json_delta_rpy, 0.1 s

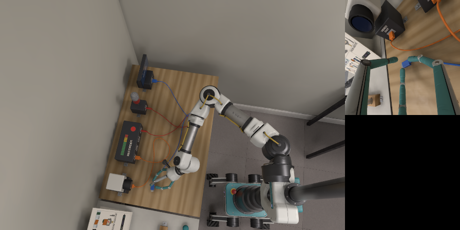R 622 -51 50, 69 33 -64, -58 -28 -77, 31, tips 0 -21 200, 20 11 200, -19 11 200. Camera 454 59 1619, 5 -32 -95, -100 -4 -4

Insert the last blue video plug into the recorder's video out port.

{"arm": {"position": {"x": 0.4, "y": -1.7, "z": 0.2}, "rotation": {"roll": -1.4, "pitch": 1.7, "yaw": 2.4}, "grip": 0.13, "thumb": {"thumb_x": 0.0, "thumb_y": 1.3, "thumb_z": -2.0}, "index": {"index_x": -2.6, "index_y": -0.8, "index_z": -2.0}, "middle": {"middle_x": 1.8, "middle_y": -1.0, "middle_z": -2.0}}}
